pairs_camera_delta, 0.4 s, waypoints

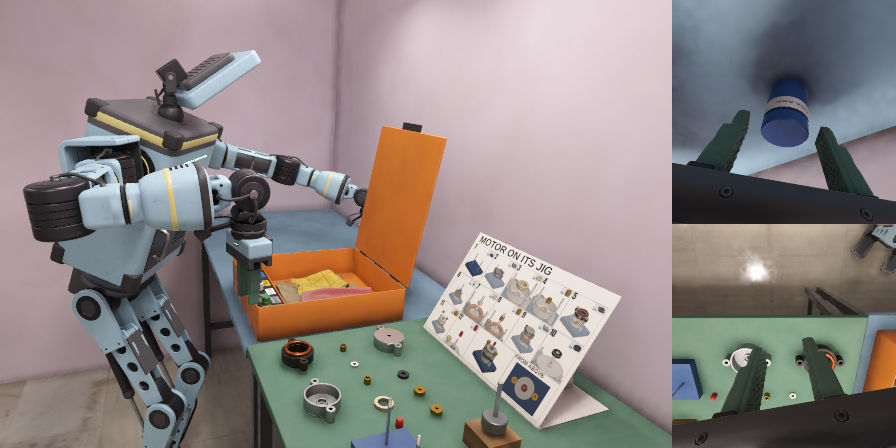R -172 137 925, -5 96 27, -56 -25 79, 36. L 164 101 1758, 29 96 6, 54 -21 82, 65. Base. Camera 642, 5 -96 -28

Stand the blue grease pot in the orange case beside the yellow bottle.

R: position x=+0 y=+0 z=+0 | L: position x=+2 y=+8 z=+1 rotation rx=-0.3 ry=-0.3 rz=-0.3 | base forward=+0 left=+0 turn_left=+0.0
